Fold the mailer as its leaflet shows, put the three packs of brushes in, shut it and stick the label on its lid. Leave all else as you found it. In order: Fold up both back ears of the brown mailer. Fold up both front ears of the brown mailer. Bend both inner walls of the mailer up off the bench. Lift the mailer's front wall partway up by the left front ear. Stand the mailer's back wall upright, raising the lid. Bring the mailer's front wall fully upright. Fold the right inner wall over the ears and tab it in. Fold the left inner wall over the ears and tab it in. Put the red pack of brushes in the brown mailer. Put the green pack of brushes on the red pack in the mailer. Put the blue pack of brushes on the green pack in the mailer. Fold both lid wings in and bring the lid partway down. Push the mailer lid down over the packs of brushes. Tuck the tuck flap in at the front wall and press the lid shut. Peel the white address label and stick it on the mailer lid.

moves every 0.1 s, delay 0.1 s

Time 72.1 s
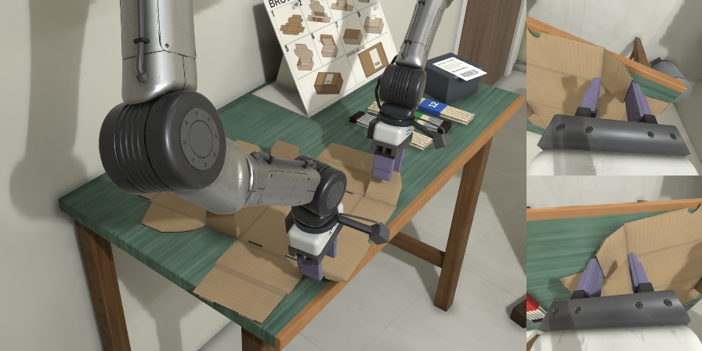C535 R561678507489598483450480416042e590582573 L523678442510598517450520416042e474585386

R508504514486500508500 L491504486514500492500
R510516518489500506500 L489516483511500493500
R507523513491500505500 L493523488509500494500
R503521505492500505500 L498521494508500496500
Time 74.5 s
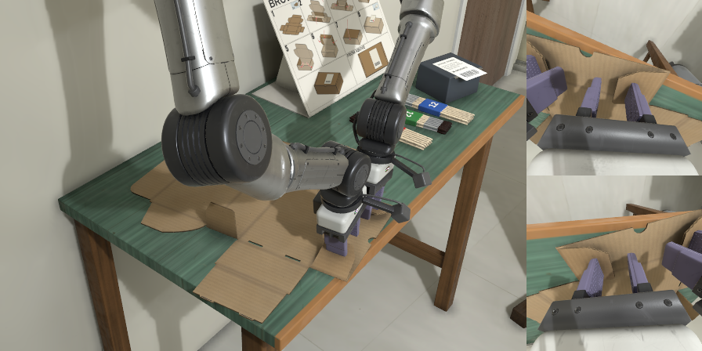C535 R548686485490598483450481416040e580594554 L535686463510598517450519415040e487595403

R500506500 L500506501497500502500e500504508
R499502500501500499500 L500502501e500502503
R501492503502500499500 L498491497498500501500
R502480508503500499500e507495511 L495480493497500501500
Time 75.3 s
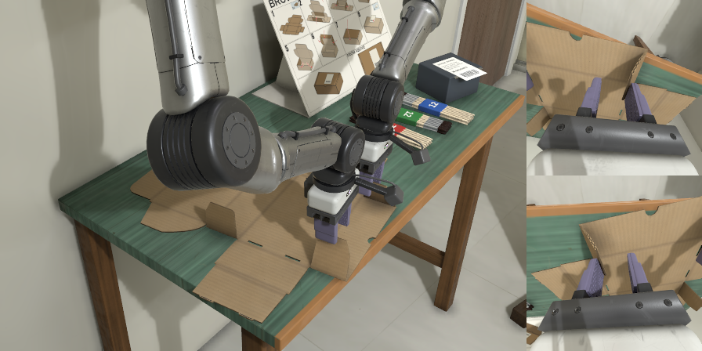C535 R549674494496600494449493414040e583591559 L528674459504600506449507414040e483593399

R492492575e502477560 L430492470
R500502578e500472558 L432502461
R510512574e499472550 L440512454
R513517564e498477538 L451518457
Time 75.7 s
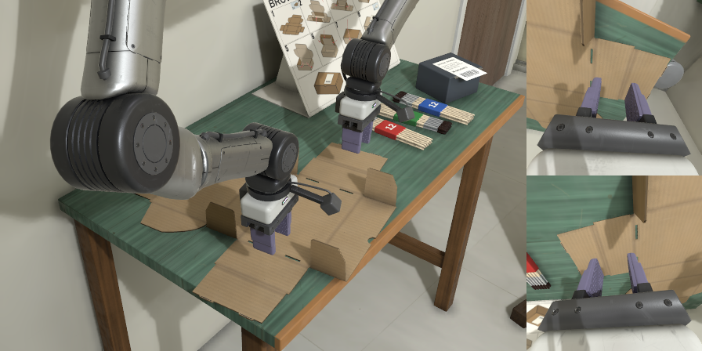C535 R547672525496600494449493414040e585582583 L500672445504600506449507414040e463584385

R511514542 L468515470
R506507521 L485507485
R503502506 L496502495
R501501502
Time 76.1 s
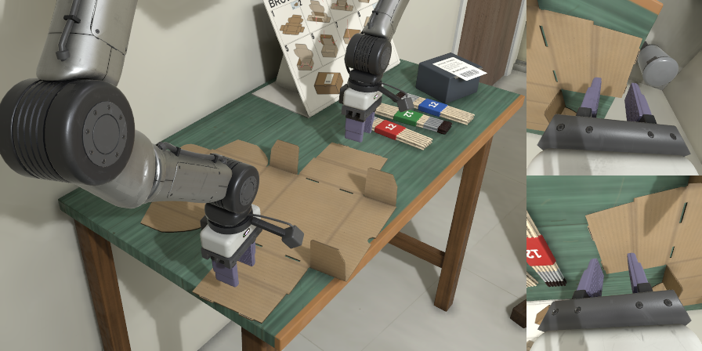C535 R551677540496600494449493414040e584575594 L488677434504600506449507414040e453577380

hold
hold
hold
hold
R502520509 L495520495
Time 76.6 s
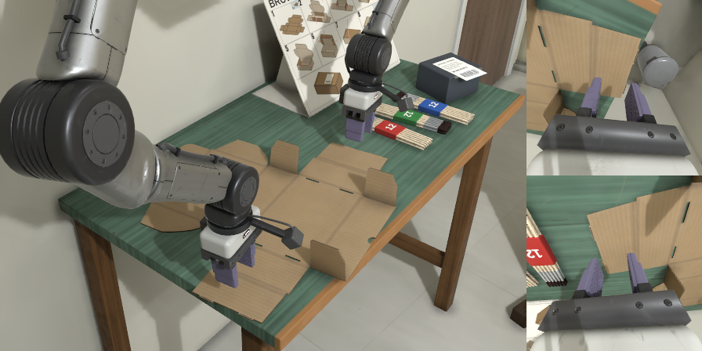C535 R551677540496600494449493414040e584575594 L488677434504600506449507414040e453577380

R504538517 L491538490
R502536514 L492536493
R500522504 L497522498
R500513497 L501512502
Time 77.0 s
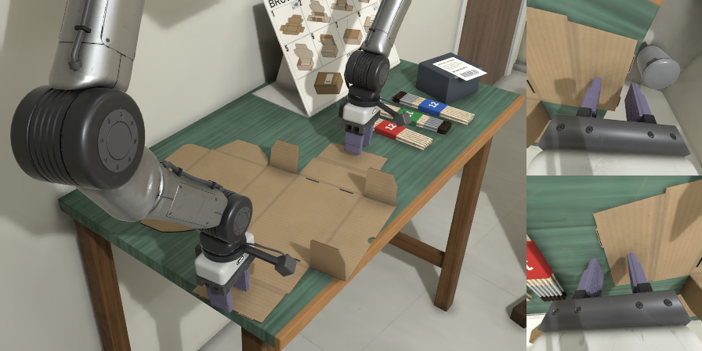C535 R552689545496600494449493414040e582579592 L486689432504600506449507414040e454581383

R498507495 L503505504
R496503494 L504501507
R495502492 L503500506
R495499492 L502498503
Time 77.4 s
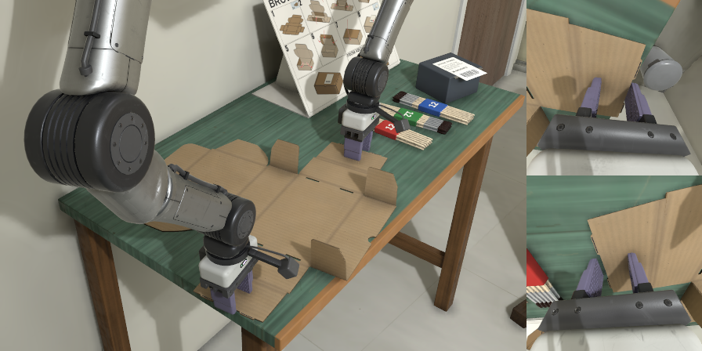C535 R552691544497600495449494414042e581581589 L487691434504600506449507414040e456583386

R496496493 L500495501e497500500
R497491495 L502491502e496498499
R497487496 L503488505
R496485494498500501500 L504486506502500499500
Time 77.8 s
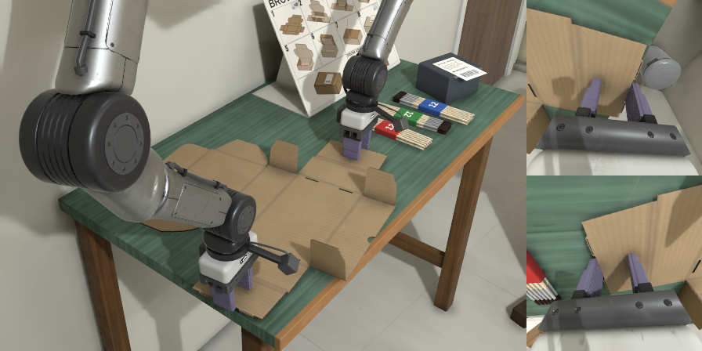C535 R551689543497600495449494414042e581581589 L487689434503600505449506414042e455583385

R496484492497500502500e501494508 L505484507503500499500
R495483490495500503500 L506483509505500498500
R494482489493500504500 L507482511507500496500
R493483487491500505500 L507483512508500495500
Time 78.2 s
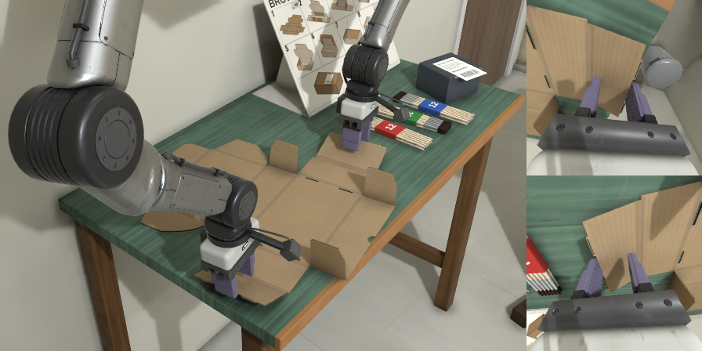C535 R550682541495600492450490414042e582578592 L488682436505600508450510414042e454580383

R494485488490500505500 L507485512510500494500
R497489495487500507500 L503489504514500492500
R503494504484500509500 L497495495516500491500
R508506514486500508500 L492507486514500492500
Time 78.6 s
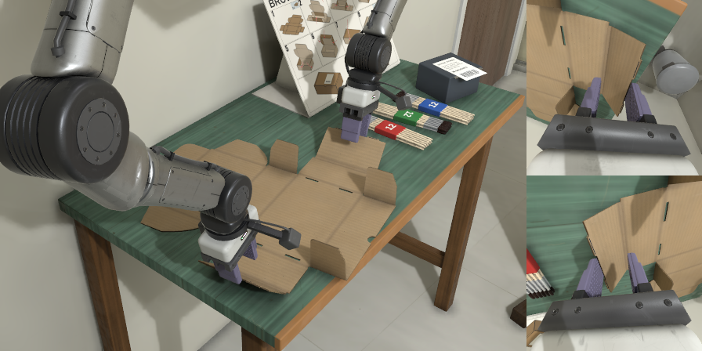C535 R549677539487596477451473417041e584573596 L489677438514596523451527417041e451576379

R510517518489500506500 L490518483511500494500
R508523514491500505500 L492523486509500495500
R504521506492500505500 L496521493508500495500
R500516500495500503500 L501516500
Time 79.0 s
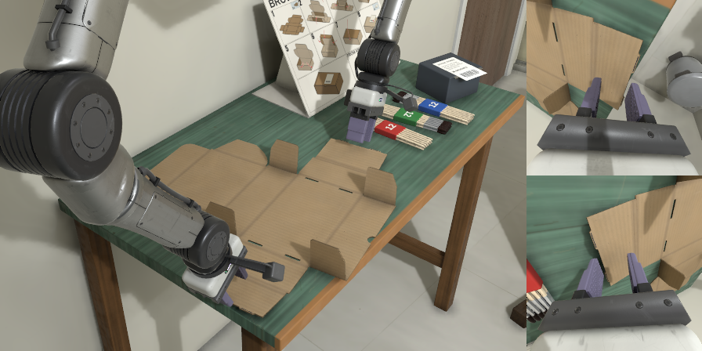C535 R552684545478590462455456422040e583572599 L486684432522590538455544422040e450573377

R497510496 L502510504
R496504493 L504504507
R496499491 L505499508500500500500
R494492489 L506491510
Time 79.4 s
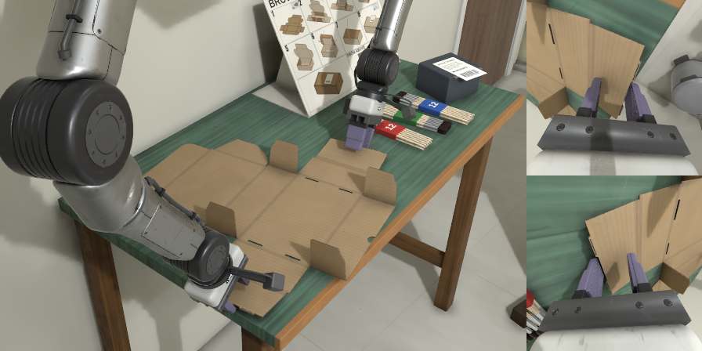C535 R551688543476588460455453424040e581575597 L487688434524588540455547424040e452577380

R492484486 L508484514
R488478479 L512478521
R487475476 L514475523e494498500
R485472474 L515472525
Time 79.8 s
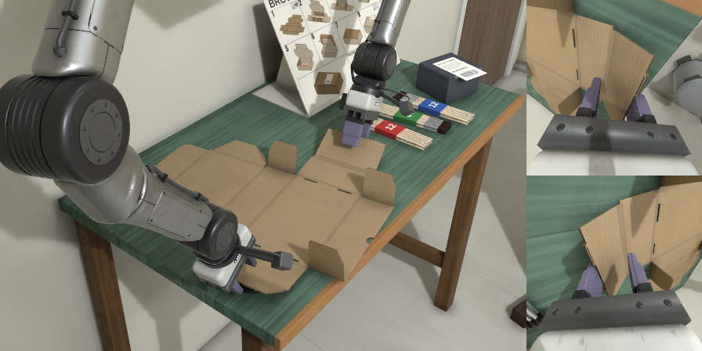C535 R548681537477589460455454423041e582574597 L491681440524588540455547424040e452576379

R484471473e501499501 L514471526
R483471470e499502499 L517471528
R481472467e499506494 L519472533
R479477464e498512487 L521477537
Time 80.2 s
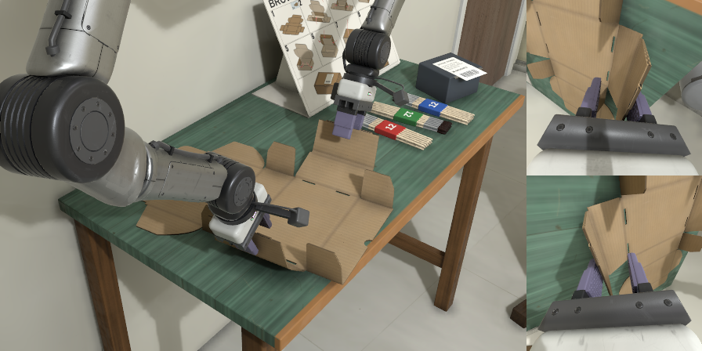C535 R542670528477589460455454423041e583573597 L496670449524589540455546423040e450576379

R477484461e495518481 L522484539
R476493459e491524476 L522493539
R477501459e489527472 L522502539
R478510461e486528469 L522510537
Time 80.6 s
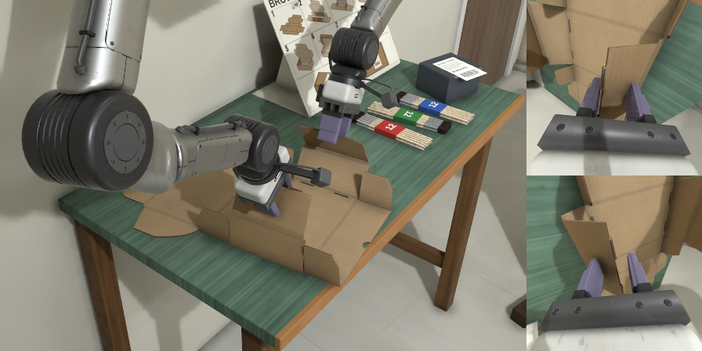C535 R532663510477589460455454424040e581580590 L506663467524588540456547424040e456583385

R482513468e487523472 L519513531
R496500493e498503495 L504499506
R512483521e511482521 L487483478
R527478547501500499500e519464541 L473478454498500501500
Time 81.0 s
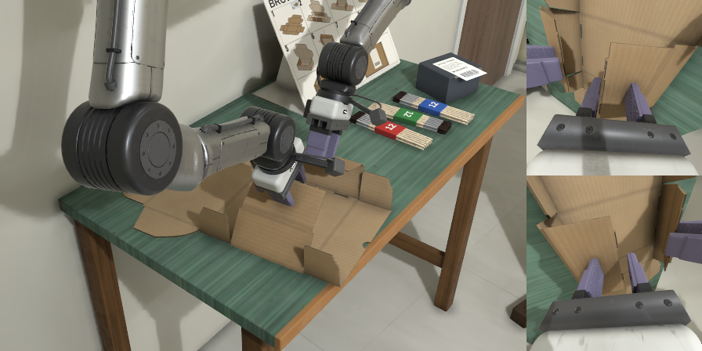C535 R527664502477589460455454423040e577588581 L511664474524588540455547424040e462590394

R534482559503500498500e520455546 L467482442497500502500
R535485560506500497500e517454541 L466485441495500503500
R526487552507500496500e510461533 L474487447492500504500
R495485539509500494500e495482523 L503485461490500506500
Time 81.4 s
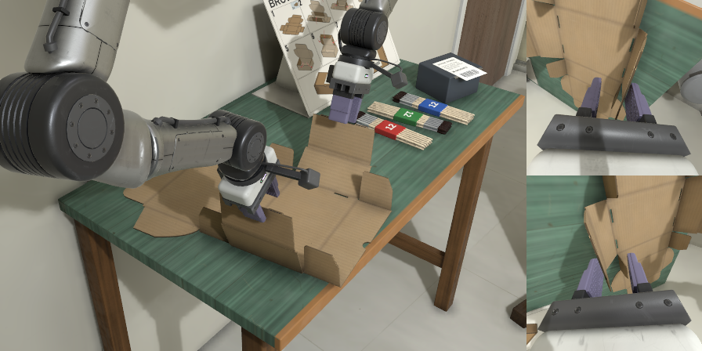C535 R541657525480592465454460421040e585571598 L498657452521591535454541421040e450575378

R463484526511500491486e477507513 L534484476490500509486
R447495512508499483500e458532502 L551494488492499515500
R447509503504497474500e442546493 L552507495494497522500
R447516499502496469500e430550485 L551515500496496526500
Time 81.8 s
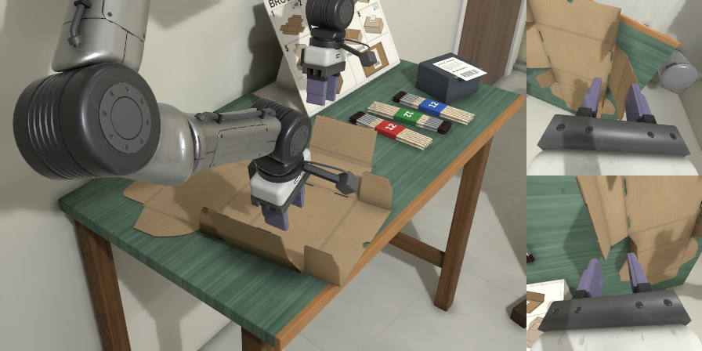C535 R526654535498597476449479417040e577572604 L511653442504597523449522417040e460571373

R449519498500495468500 L549517501498496528500
R458527498492495468500 L540525502504497527500e564516530
R471534500485496471500 L530532502511497525500e547518535
R480533501483498476500 L519534502514498521500e533519536
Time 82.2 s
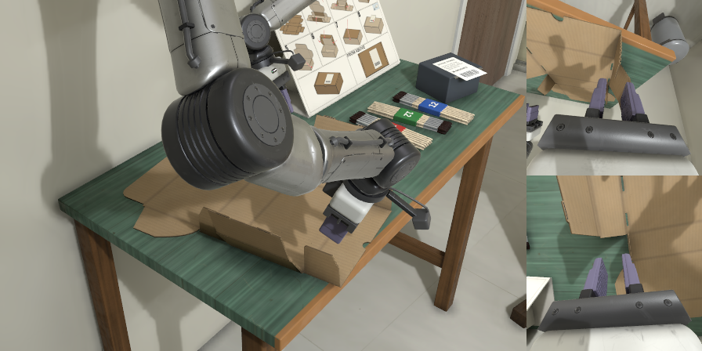C535 R508664534543586472450497413026e548590597 L529663442465591524450504414026e491578382

R487527501485500482500 L512529501513499515500
R493517500490500489500 L505519500509500509500
R497508500495500495500 L501509500504501504500
R500503500 L501503499501500501500
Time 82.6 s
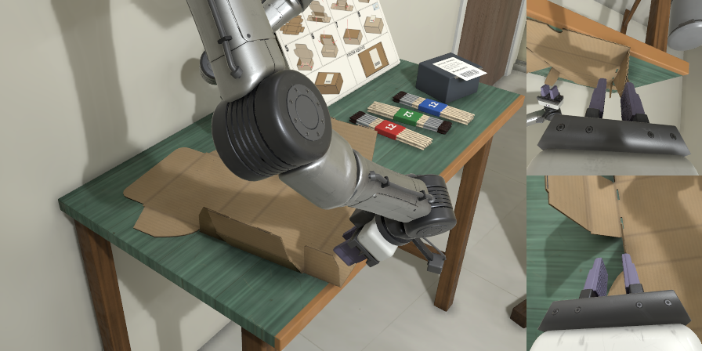C535 R502673534561567458450491414026e532596589 L534673443448577538450508414026e502585395

L500501499500500500500
hold
hold
R497503491 L492504495
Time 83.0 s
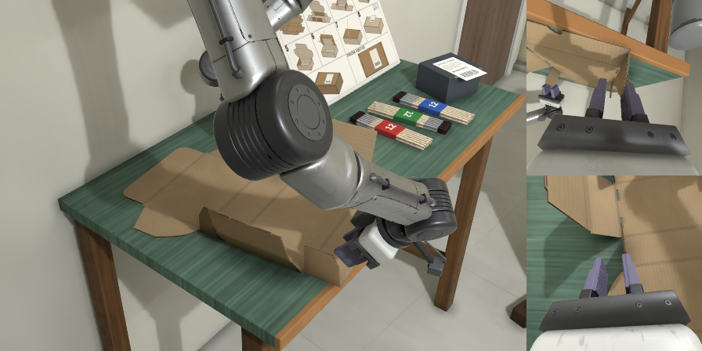C535 R502674534561566457450491414026e532596589 L534673443448576538450509414026e503585396

R496507484 L485508492
R501512481 L481513496
R511515487 L485517505
R516515492 L490517510
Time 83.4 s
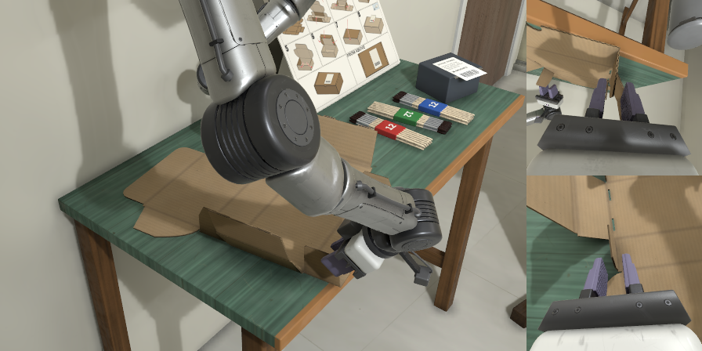C535 R502677528561567457450491414026e530598584 L528677441448576538450508414026e500586395

R512512494 L492514508
R506508494 L493509503500499500500
R503504496 L496505501500499500474
L499502501
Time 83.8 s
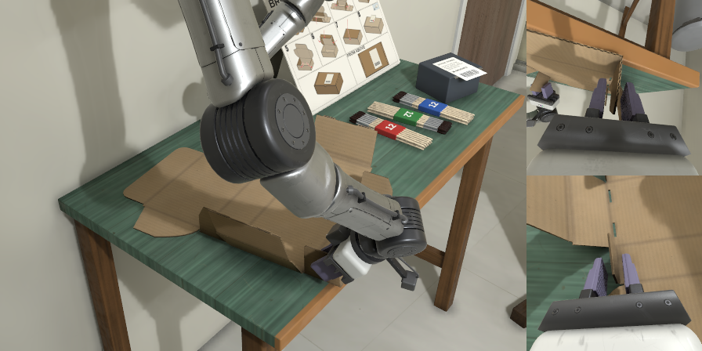C535 R507682526561567457450491414026e532600581 L525682444448576538450509414026e499589398

hold
R500500501
L500500500
hold
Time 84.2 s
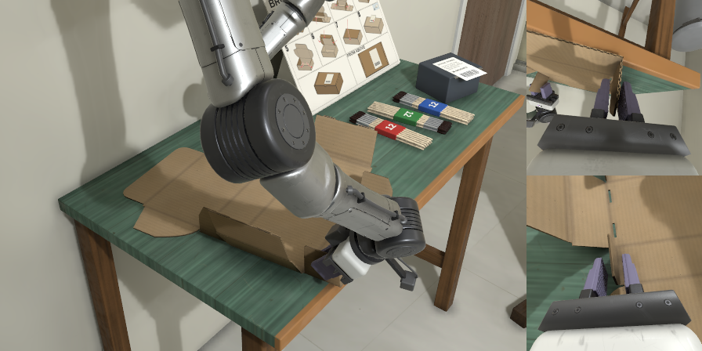C535 R507682526561567457450491414026e532600581 L525683444448576538450509414013e499589399

R500500500
hold
L500500500499500499500
L499499501497500496500
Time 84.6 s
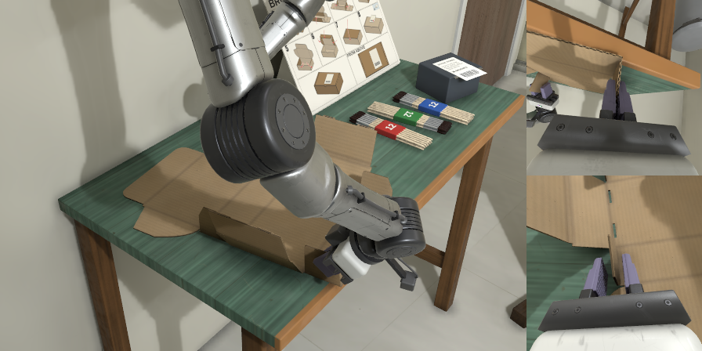C535 R507682526561567457450491414026e532600581 L525683444448576538450509414003e499589399

L497497502493500492500
L495496503488500486500
L493495505484501481500
L490494506480501476500
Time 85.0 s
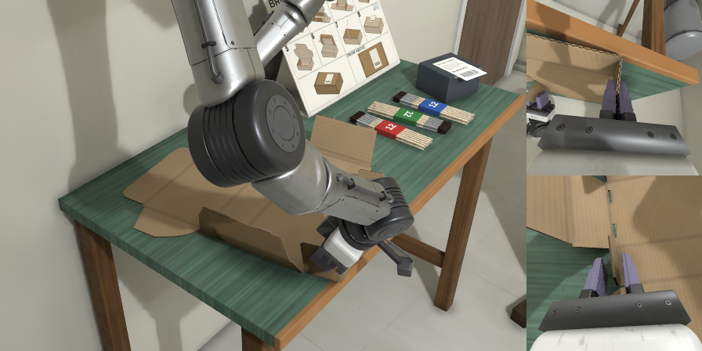C535 R507682526561567457450491414026e532600581 L524681446460587527451505413003e496587394

L488494508477502472500e494493487
L486496510476503470500e502496496
L486499510477503469500e505504507
L486501510478503468500e500513518
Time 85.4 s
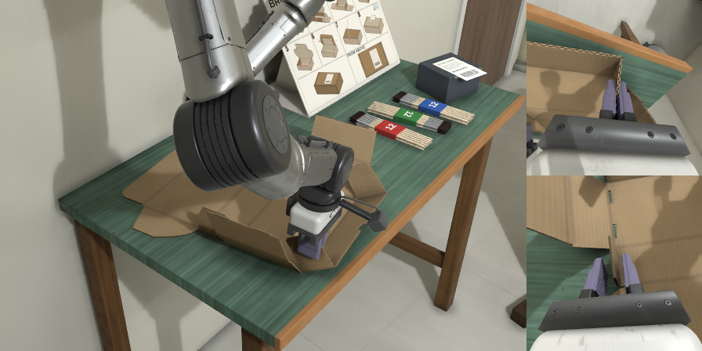C535 R507682526561567457450491414026e532600581 L519679449498600497447496415003e492585389

L486504510480501467500e488521525
L486506509482500469500
L487507508483499471500
L490507506487500477500
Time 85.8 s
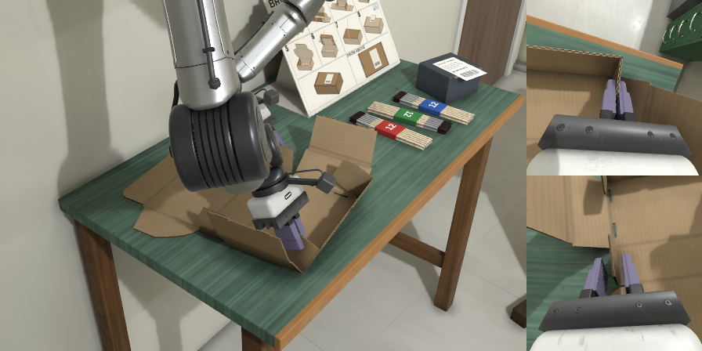C535 R507682526561567458450491414026e532600581 L513679453542586470444498417003e488592398

R500500500500500500474 L494506505491500484517
L497504502495500491500
hold
L500501500
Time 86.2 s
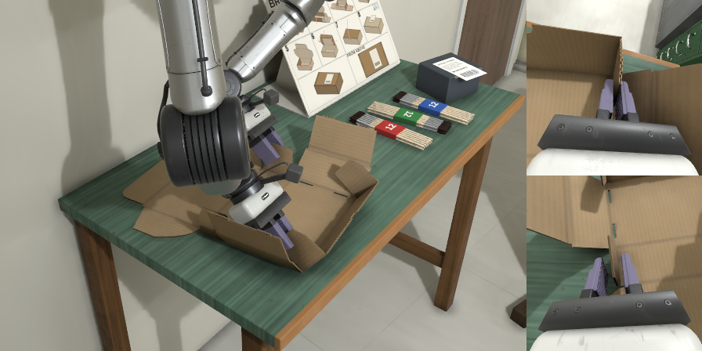C535 R507682526561567458450491414025e532600581 L511681454558571460444500417008e483598408

L500500500500500500500
hold
hold
hold
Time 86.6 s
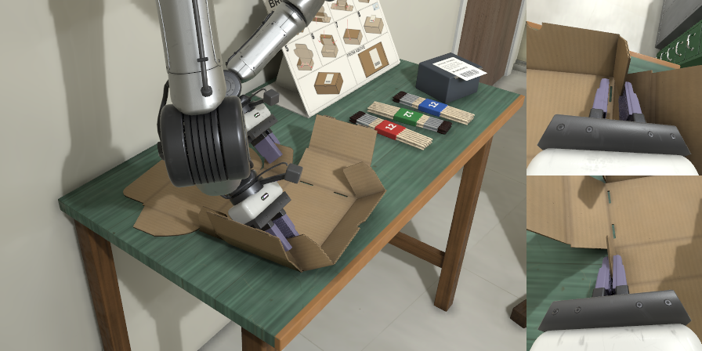C535 R507682526561567458450491414002e532600581 L511681454559571460444500417020e483598408

L500500500500500500540
L494493504501501502540
L486482509503502504540
R501499500501500502500 L484477509509505511540
R501498499503500504500 L489478506516508519540
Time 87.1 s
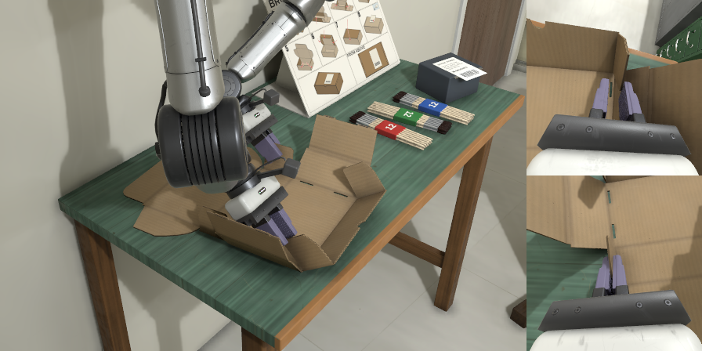C535 R507682526561567457450491414002e532600581 L509679455557572461443500418020e482597407

R503497497507500507500 L496480503522511524537
R505497496509500511500 L497480502524513526500
R507496495512500515500 L498482503524515525500
R508495494515500519500 L501484505522517521500
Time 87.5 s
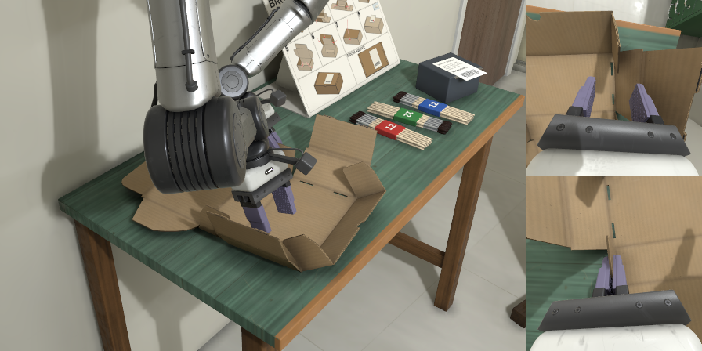C535 R508681525554576464450494413002e536599583 L504669458525595479431502428060e482591394

R510495493518501522500 L505489506516524513500
R511495492520502525500 L509494508509531505500
R512497492522503528500 L509499509504530500500
R513499491522504529500 L508500507502525499500
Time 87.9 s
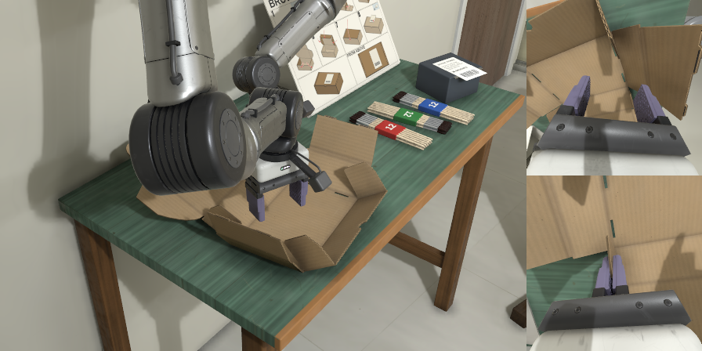C535 R512678522528595484450500414002e547597584 L506664461502600500410502456070e480587389

R514501490522504530500e533501477 L505500504501516499500
R514503489522504530500e529502472 L502500501500507499500
R513505490520504529500e524503469
R512507491518503528500e519503469 L499501500
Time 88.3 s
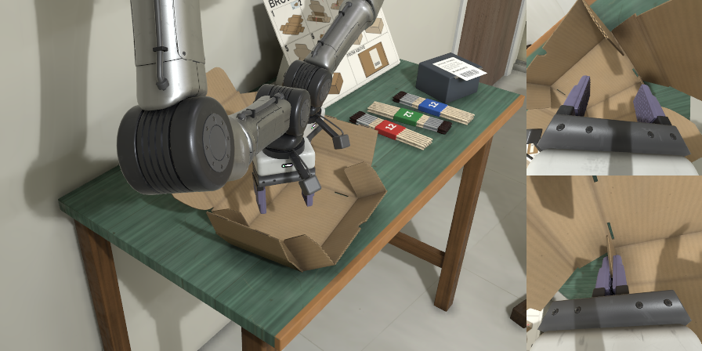C535 R517678518487598515443505418002e561598575 L509664463503600501402504480070e477589392

R510508494515501525500 L494504503
R509508495513500521500 L487508508
R506506497510500516500 L483512510e489507509
R504505498506500510500 L485513508
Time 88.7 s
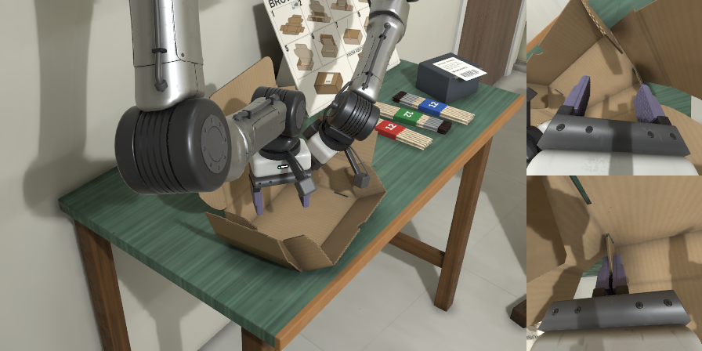C535 R521680515454581536439501421002e567599563 L506665464504600501402504479070e476590393

R502503499503500505500 L491514505
L497514502
R500501500501500501500 L500512501
L500509500
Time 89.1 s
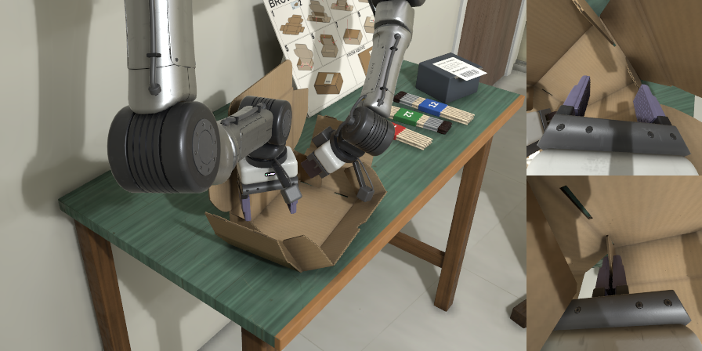C535 R523681515446573541439500421002e567599559 L502670466504600501402504479070e473593396

L500506500
hold
hold
R500501500500500500516 L500501499
hold
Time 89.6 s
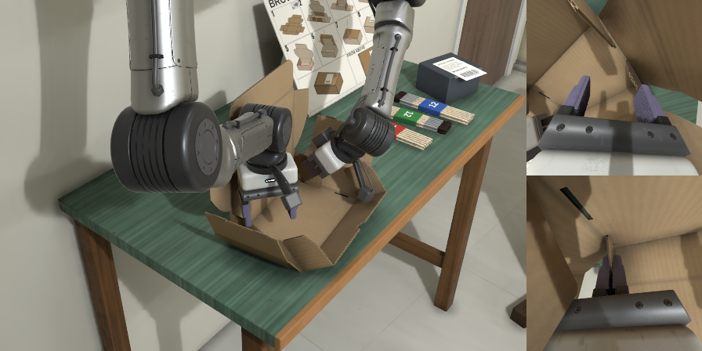C535 R523681515446573541439500421002e567600559 L502674467504600501402504479070e473593397

hold
hold
hold
R500500500
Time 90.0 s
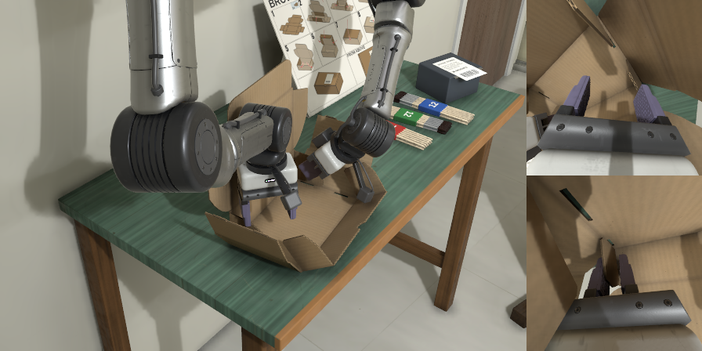C535 R523682515445573541439500421018e567600559 L502674467503600501402503479070e474593397

hold
R504494498500500499500 L500501500
R511486494499500499482 L499501502
R520479489497499495500 L499501502500501500500
R525477486494498490500e516491511
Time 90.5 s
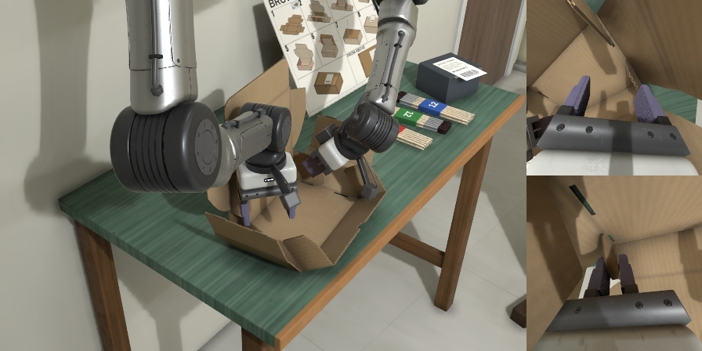C535 R525678513446574540439500420018e569599559 L501674467503600501402503479070e473593397

R528478487490496485500e515489517
R530481487487495481500e514488520 L501501501500500499500
R532482487486495478500e512488519
R532483485485495477500e510490517 L501502500
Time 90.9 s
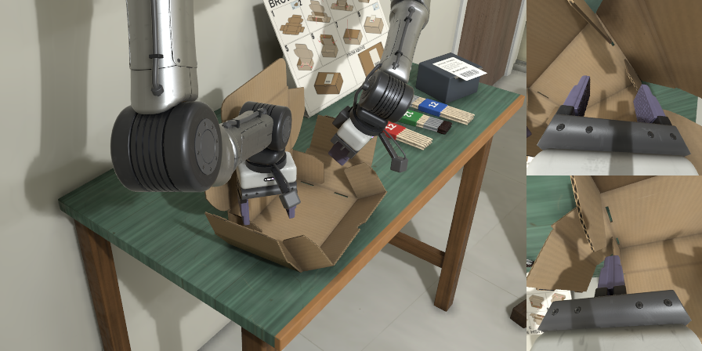C535 R537669507464590525444501417000e576594566 L501673467502600501402502480070e473593397

R535488483485496477500e507492513
R539495482485497477500e505495508
R539501481487498478500e503497503
R537504481488500480500e502500499
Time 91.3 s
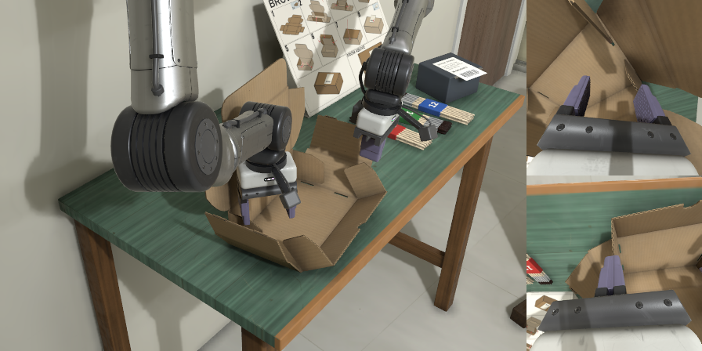C535 R553665500496600502449500414000e579591571 L501674467502600501402502480070e474593398

R525513487492500486500
R509523496
R495521503
R490510506
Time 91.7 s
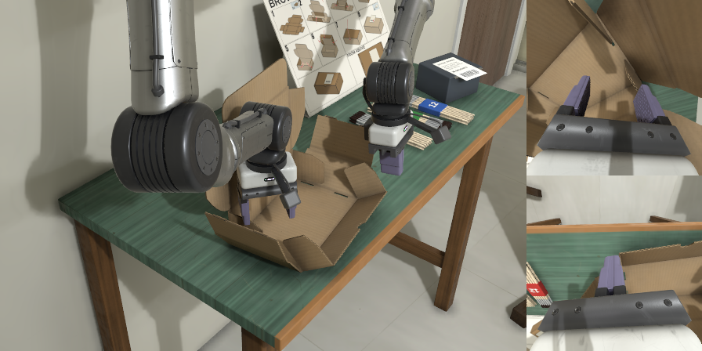C535 R561671495512599493450500414000e578592570 L501674467502600501402502480070e473593397

R487501508
R484497509
R482496510
R481497510e489502509
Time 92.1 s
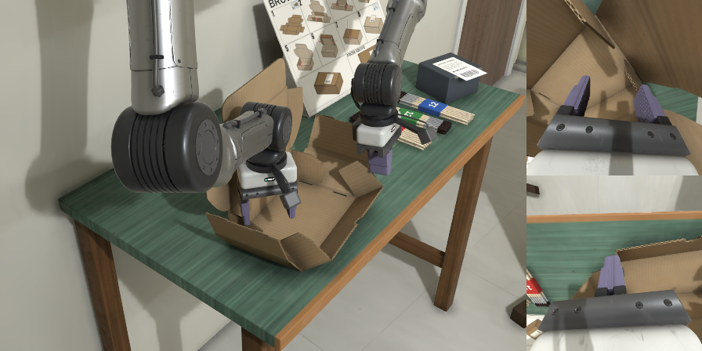C535 R555672498512599493450500414000e576592571 L502674467502600501402502480070e473593397

R481500510500500500500
R480503510
R482506510
R484508509
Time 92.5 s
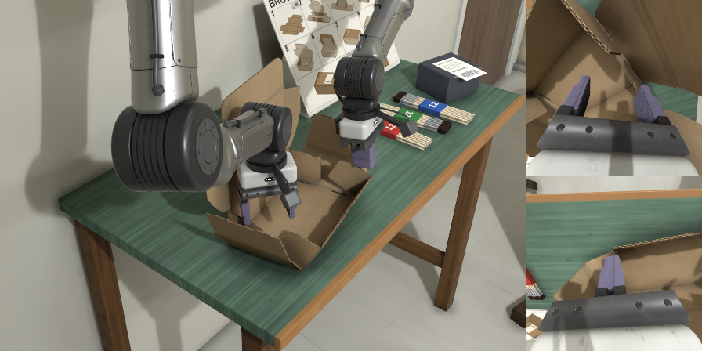C535 R548671502512599493450500414000e572593575 L502674467502600501402502480070e474593398

R487510508 L500501500500500498500
R491510506 L500501500500500497500
R496509503 L500500497501507496500
L501500493501517494500
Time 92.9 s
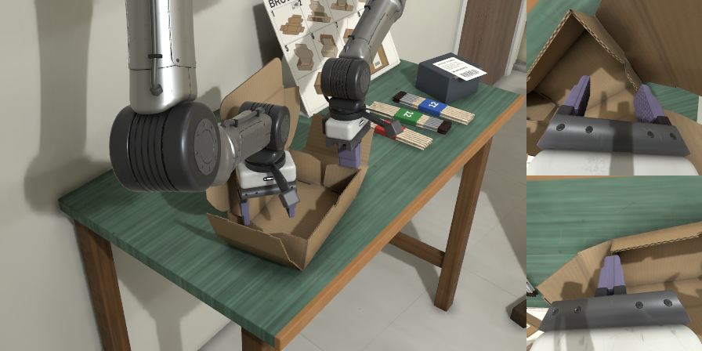C535 R542673505511599493450500414000e569594576 L501673467504600500402504481070e473593397

L500500489500528494500
L500501486500537495500
L498502485500540497500
L497502486500537499500e472501507
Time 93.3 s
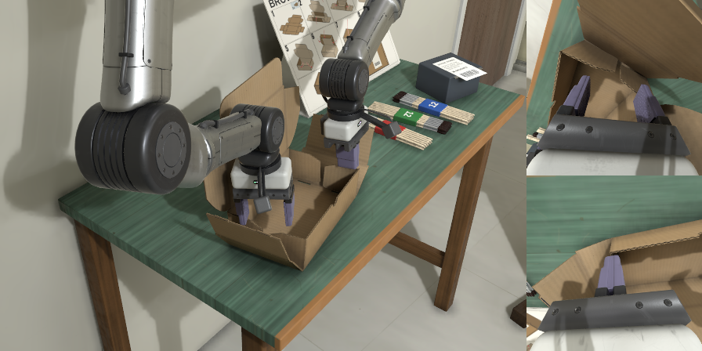C535 R541673505511599493450500414000e569594576 L501673462510600498403510523070e464593397

L497505491501525502500
L499508496503512506500
L501510498503503506500
R504504500 L501511500502501504500
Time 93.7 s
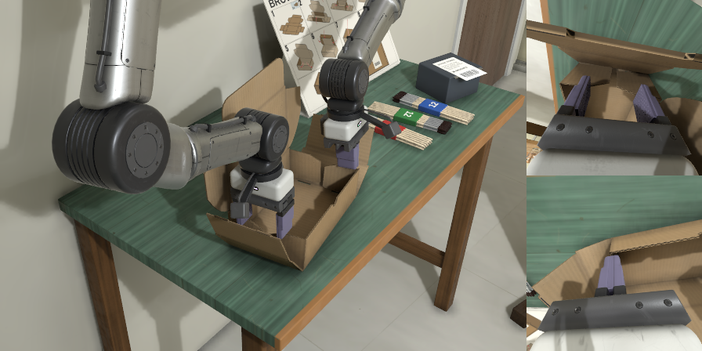C535 R541673505510599493450500414000e569594576 L500674459502600498414503550069e458593398

R504493501 L499509501
R504476502500500499540
R503460509502500503540e511488515 L499509500500500500500
R503452517504500507540e515483521
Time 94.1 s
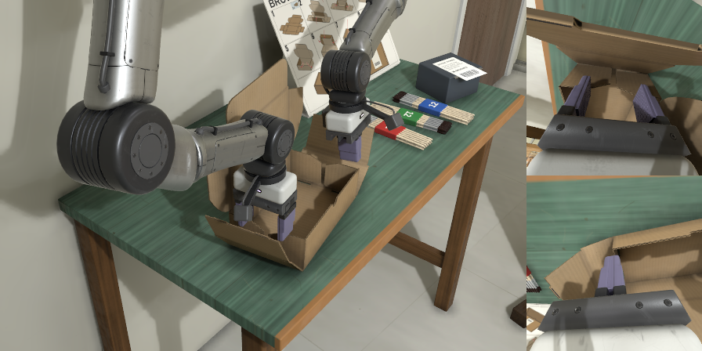C535 R542667506511599494450500414000e571593577 L500674459500600500414500551068e459593398

R506459528505500507540e517478527
R508472538504500506540e516473532
R510489548503501505536e512469538
R512502554e508466540
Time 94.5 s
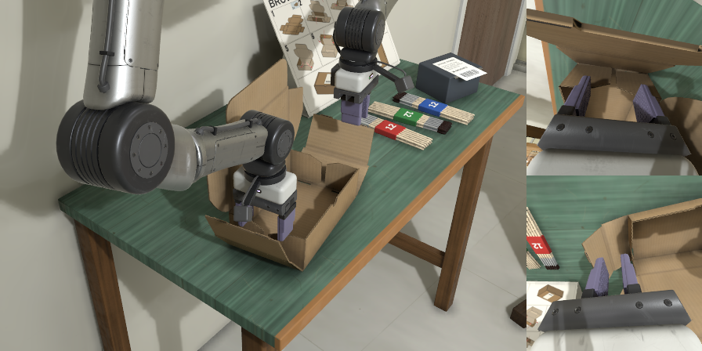C535 R545652519501600499449500414027e577584588 L500674459500600500414500551068e459593398

R512510554e504467537
R512512553
R510513541
R507513528
